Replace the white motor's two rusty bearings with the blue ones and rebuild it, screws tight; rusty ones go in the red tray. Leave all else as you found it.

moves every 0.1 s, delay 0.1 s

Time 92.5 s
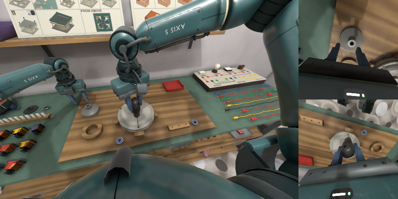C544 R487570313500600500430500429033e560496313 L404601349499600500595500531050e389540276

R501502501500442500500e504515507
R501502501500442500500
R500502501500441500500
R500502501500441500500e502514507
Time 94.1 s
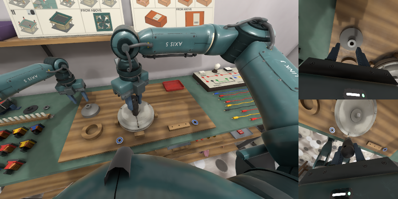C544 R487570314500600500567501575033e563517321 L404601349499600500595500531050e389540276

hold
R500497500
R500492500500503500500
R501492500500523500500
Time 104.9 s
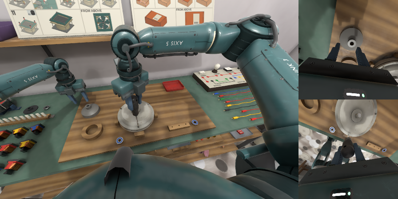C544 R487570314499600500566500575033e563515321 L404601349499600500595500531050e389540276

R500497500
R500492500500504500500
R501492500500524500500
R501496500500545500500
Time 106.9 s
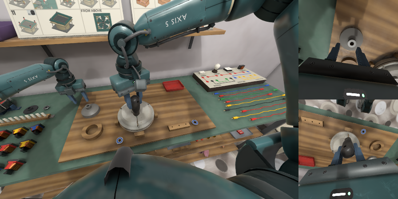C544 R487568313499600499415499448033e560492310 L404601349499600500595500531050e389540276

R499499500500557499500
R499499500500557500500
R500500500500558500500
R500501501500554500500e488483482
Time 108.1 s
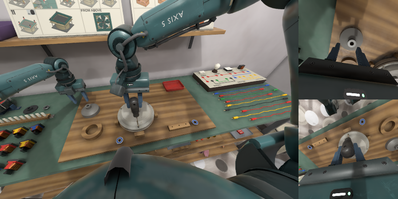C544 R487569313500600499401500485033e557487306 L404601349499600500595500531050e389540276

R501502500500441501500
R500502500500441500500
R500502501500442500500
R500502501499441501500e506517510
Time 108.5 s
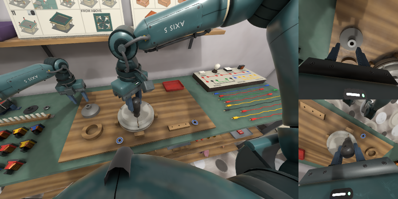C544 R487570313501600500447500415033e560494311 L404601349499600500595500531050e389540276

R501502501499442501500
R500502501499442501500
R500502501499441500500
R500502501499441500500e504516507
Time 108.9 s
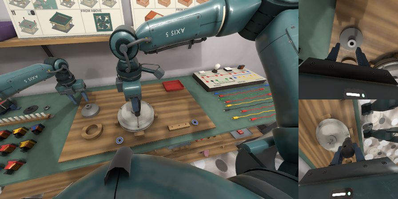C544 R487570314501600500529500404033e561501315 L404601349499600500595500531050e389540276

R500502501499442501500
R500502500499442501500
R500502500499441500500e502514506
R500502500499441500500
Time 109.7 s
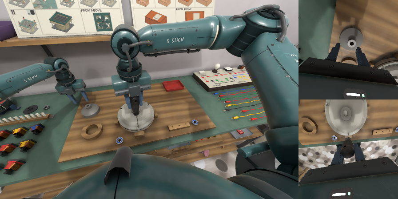C544 R487569314499600500590500543033e563512320 L404601349499600500595500531050e389540276

R500502500499466500500
R501502500499487500500
hold
R500502500
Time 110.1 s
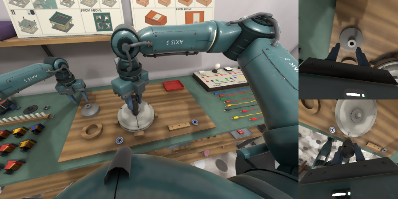C544 R487569314499600500566501575033e563515321 L404601349499600500595500531050e389540276

R500501500
R500497500
R500492500500503500500
R500492501500523500500
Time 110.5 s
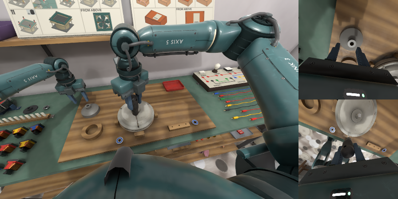C544 R487569314499600500566501575033e563515321 L404601349500600500595500531050e389540276

R501496501500545500500e501487496
R501500500500555500500e501486495
R501500500500557500500
R501500500500557500500
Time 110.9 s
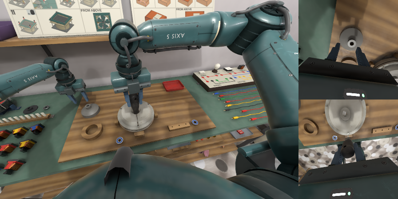C544 R487567314500600500598500519033e563510319 L404601349499600500595500531050e389540276

R500499499500557500500e500486495
R500499499500558500500
R500500499500558500500
R500500500500557500500e499485493
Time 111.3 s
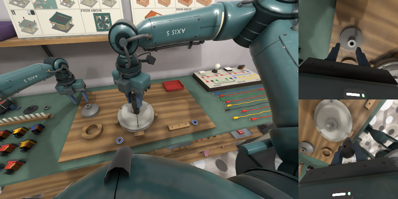C544 R487567314500600500579500438033e563505317 L404601349500600500595500531050e389540276

R500500499500557500500
R500499499501557500500
R500500499501557500500e498484491
R500500499500558500500
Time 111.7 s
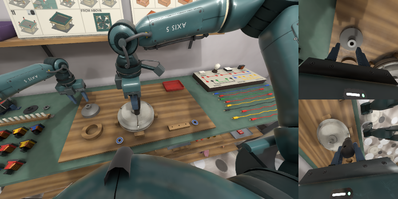C544 R487567314500600500506500400033e562499314 L404601349499600500595500531050e389540276

R500500499500558500500
R499499500500557500500e495483489
R499499500500557500500
R499499500500557500500
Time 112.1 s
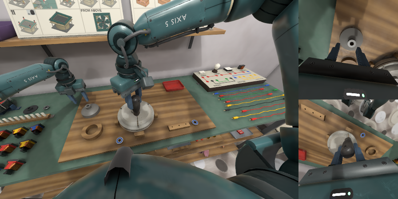C544 R487567313500600499428499431033e560492310 L404601349499600500595500531050e389540276

R500500500500558500500e493482485
R500500500500558500500
R500500500500557499500
R499499500500557499500
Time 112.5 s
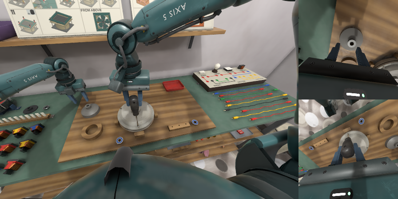C544 R487567313499600499400500509033e557484304 L404601349500600500595500531050e389540276

R499500501500553500500
R500505500500533500500
R500510500500508500500
R500508500500478500500
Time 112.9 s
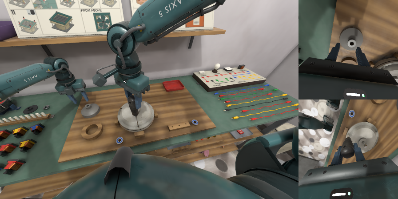C544 R487568314500600499424500565033e553479298 L404601349499600500595500531050e389540276

R500503500500454500500e508512514
R501502500500443500500
R501502500500442500500
R501502500500442501500
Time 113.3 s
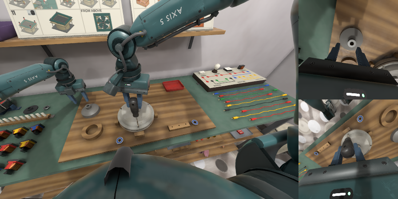C544 R487570313500600499400500506033e555484303 L404601349499600500595500531050e389540276

R501502501500442501500
R501502501500441501500e508518513
R501502501500442501500
R500502501500441501500
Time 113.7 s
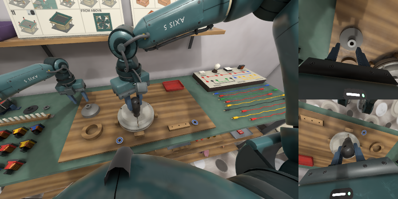C544 R487569313501600499430500428033e559491310 L404601349499600500595500531050e389540276

R500502501500441500500
R500502502499442500500e505517510
R500502502499442501500
R500502501499441501500
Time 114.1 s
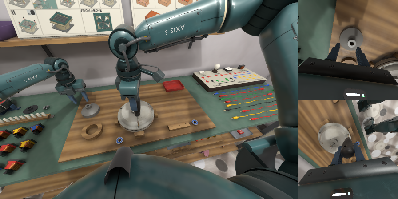C544 R487569314501600500508500400033e561498314 L404601349500600500595500531050e389540276

R500502501500441501500e504515507
R500502501499441501500
R500502501499442500500
R499502501499442500500e502514506
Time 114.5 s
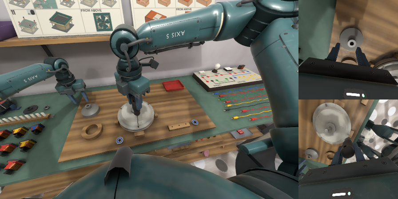C544 R487569314500600500581500441033e562504317 L404601349499600500595500531050e389540276

R499502501499441500500
R499502500500441500500
R500502500500442500500
R500502500499442500500e501512504
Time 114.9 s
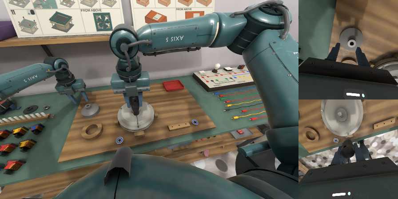C544 R487569314500600501597500523033e562510319 L404601349499600500595500531050e389540276

R500502501499442500500
R500502500499441500500
R500502500500445500500e500510503
R500502500500466500500
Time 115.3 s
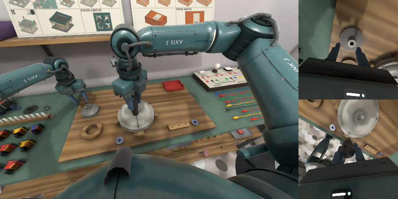C544 R487569314499600500547500588033e563515321 L404601349499600500595500531050e389540276

R500502501500487500500
R500502501
hold
R500501500 L501500500500500500514
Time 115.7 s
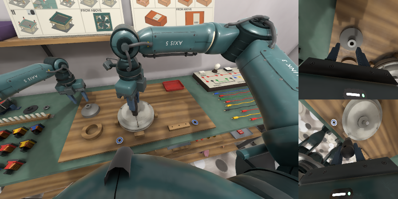C544 R487569314499600500528500596033e563516321 L404601349499600500595500531050e389540276

R500496500 L507499499
R500490500 L516496497499502500500
R501484501 L530493495499504500500
R502481501500502500500 L542491494500505500500
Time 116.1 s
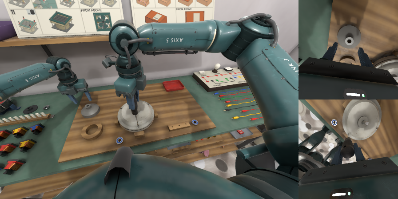C544 R487567314499600500528500596033e563515321 L409600348499600500596501529064e389540276

R508482504500511500500 L548490493500505500500e508492508
R515487507500524500500 L549489492500505500500
R525493511500539500500 L550489492500505500500
R533498514499551500500e532493491 L550489492500505500500
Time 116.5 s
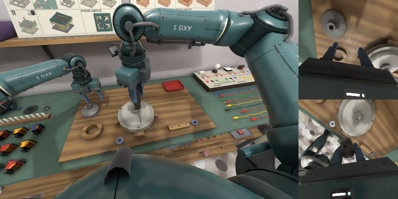C544 R491560316499600500551500586033e566512320 L430596345499600500598501522064e393537280

R536500515499557500500e536492488 L550489492500506500500
R537500515500559500500 L550490491499506500500
R537500514500558499500 L550490492499506499500
R536500514500558499500 L550489492500505499500
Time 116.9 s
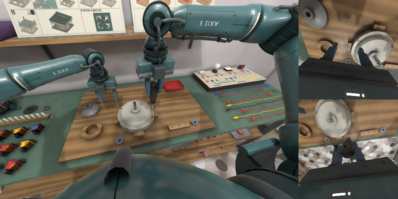C544 R507560322499600500598501519033e581509315 L451591342499600500599501513064e400535286

R536500514500558500500e530497484 L550490492500505500500
R536499514500558500500e529497483 L549494492500506500500
R536499514500558500500e527499483 L546500493500505500500
R536501514500556499500e525502484 L540507494500504500500
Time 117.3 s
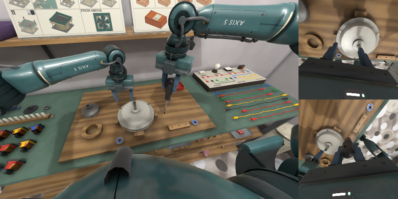C544 R523560329499600499578500437033e594509309 L473588339499600500600501505064e412533292

R536504515501546498500e521504486 L525521496500503500500
R536508516502534496500e518505488 L512531498
R536512517502521494500 L504530500
R535516517502511492500 L501521500500500499500
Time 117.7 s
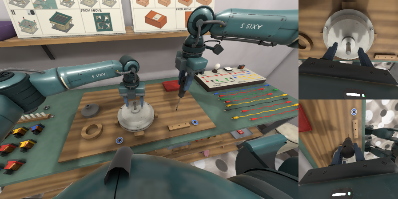C544 R538562335503600501527500404033e604510302 L482597337499600500600501502064e420537296

R536519517502504491500 L500511500
R535520517502500491500
R535519517502500491500
R535520517502500490500e506506497
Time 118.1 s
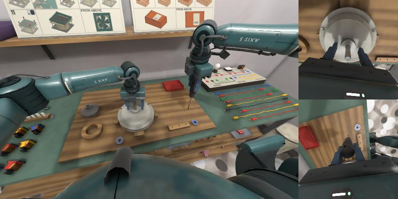C544 R554571343516599503521499402033e608515300 L483601337500600500600500502064e421540296

R533520516502500491500e505505497
R529518514502500492500
R520517510501500495500
R511516506501499497500
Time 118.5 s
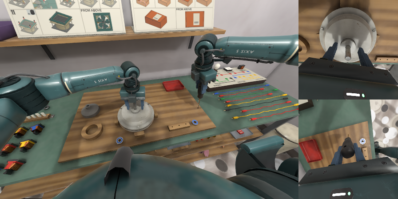C544 R568579349528596505520499402033e610518299 L482601337500600500600500502064e420540296

R505515502
R501513500
R500507500
hold
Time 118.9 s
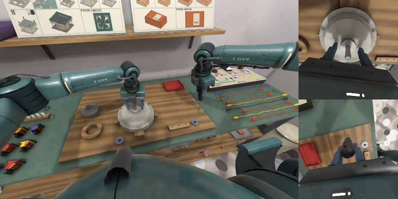C544 R570585350530595506521499402033e611520300 L482601337500600500600500502064e420540296

hold
R481510497498500508506 L500504500
R463519493497500516500 L500507500
R458526490495500520500 L499509500
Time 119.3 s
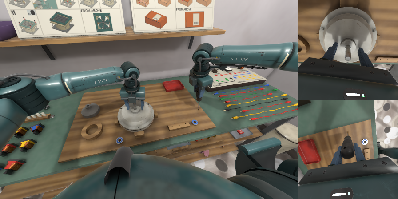C544 R564587350523597505521500402034e610521301 L482602337500600500600500502064e420541296

R463528491496501519500e500512503 L500508500500500500496
R467530493498501514506e496509506 L501505500
R471531494499500507500 L500502500500500500496
R475532495 L500500500500500500496
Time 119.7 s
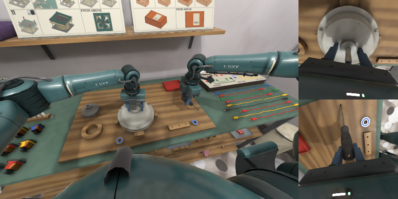C544 R549599346501600500520500402032e608525303 L482605337500600500600500502058e420542296

R479532495 L500500500500500500496
R483532496500500501500 L500500500500500500496
R487530497 L500500500500500500496
R490529498 L500500500500500500496
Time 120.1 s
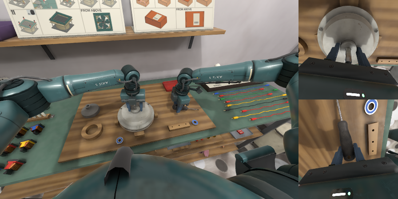C544 R540613344501600499521499402032e602530309 L482605337500600500600500502050e420542295

R492527498 L500500500500500500496
R495519499 L500500500500500500496
R497510500e497501502
hold
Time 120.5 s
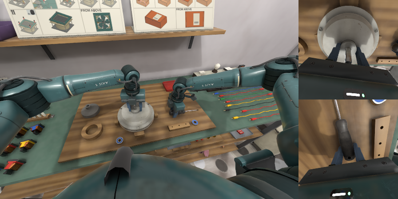C544 R537622343500600500521499402032e598534312 L482605337500600500600500502047e420542295

R499500500 L500500500500500500496
hold
R500500500500500500506
R500500500500500500518 L500500500500500500490
L500499500
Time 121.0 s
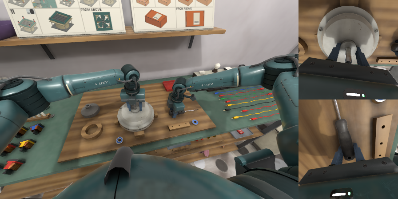C544 R537622344500600500521500402032e597534313 L482604337500600500600500502047e420542295

L500497500
L500495500
L500493500
L500494500
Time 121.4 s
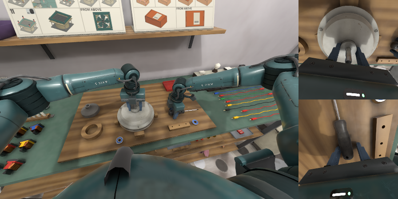C544 R537622343500600500521500402050e597534312 L482603337500600500600500502047e420541295

R500499500500498500500 L500495500
R500494500500491500500 L500495500
R500488500500483500500
R499484500500477500500
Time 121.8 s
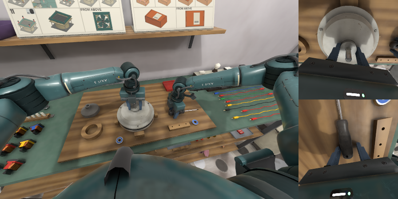C544 R537621343500600500530500404050e597533312 L482602337500600500600500502047e420541295

R499483500500473500500
R499482500500472500500
R499482500500472500500
R499482500500472500500e502490498
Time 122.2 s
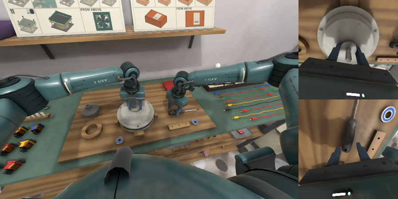C544 R537613344500600500564500423050e599531311 L482602337500600500600500502047e420540295

R499482500500473500500e502491498
R499482500500473500500e501491498
R500483500499472500500
R499482500500472500500
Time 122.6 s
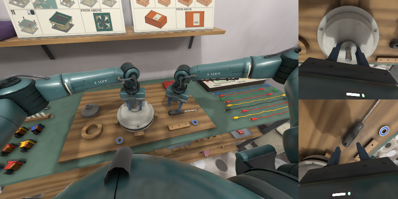C544 R536606344500600500590500456050e600527310 L482602337500600500600500502047e420541295

R499481500500473500500
R499482500500473500500
R499483500500473500500
R499484500500475500500
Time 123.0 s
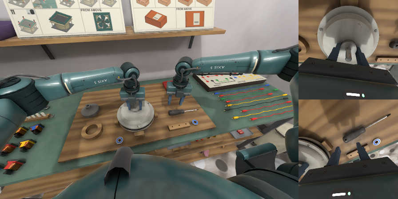C544 R536598344500600500600500496050e601525309 L482602337500600500600500502047e420541295

R500486500500479500500
R500492500500487500500
hold
hold
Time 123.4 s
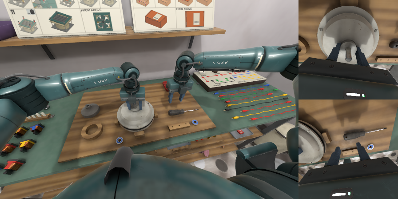C544 R536593344500600500598500522050e601524308 L482602337500600500600500502047e420541295

hold
L500491500
L500482500
L500474500
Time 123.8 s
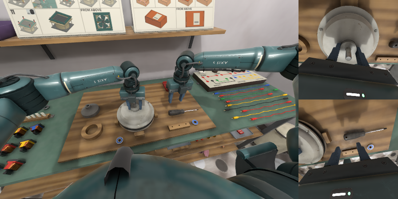C544 R536593344500600500598500521050e601523308 L482600337500600500600500502047e420540295

L501471500
L500470500
L501470500
L500468500
